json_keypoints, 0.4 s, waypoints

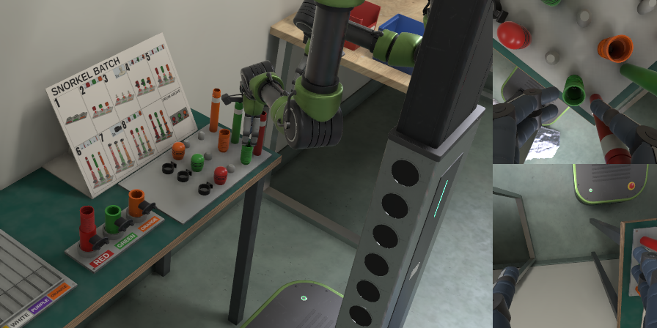R 334 -261 947, 0 0 -100, 0 100 0, 126, tips 0 -75 146, 12 74 147, -12 74 147. L 366 -18 859, 0 1 -100, 60 -80 -1, 36, tips 0 27 145, 12 -26 146, -12 -26 147. Base. Camera -468 1309 1984, 42 -67 -62, -80 -60 10
{"right": {"points": [334.4, -261.1, 1066.7, 334.1, -333.6, 946.4, 334.1, -187.5, 947.0], "thumb": [0.0, -74.9, 145.6], "index": [11.5, 73.7, 146.7], "middle": [-11.5, 73.7, 146.7]}, "left": {"points": [366.4, -18.5, 978.9, 382.8, -40.2, 858.8, 349.6, 4.7, 859.1], "thumb": [0.0, 26.7, 145.1], "index": [11.5, -26.0, 146.3], "middle": [-11.5, -26.5, 146.9]}, "base": [0.0, 0.0, 0.000]}

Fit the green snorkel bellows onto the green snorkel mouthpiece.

{"right": {"points": [334.4, -261.0, 1066.6, 334.1, -333.6, 946.3, 334.1, -187.5, 946.9], "index": [11.5, 73.6, 146.8], "middle": [-11.5, 73.6, 146.8]}, "left": {"points": [366.1, -17.7, 947.2, 383.2, -40.2, 827.3, 349.9, 4.6, 827.1], "thumb": [0.0, 26.7, 145.0], "index": [11.5, -25.4, 146.2], "middle": [-11.5, -26.4, 146.9]}, "base": [0.1, 0.0, 0.000]}
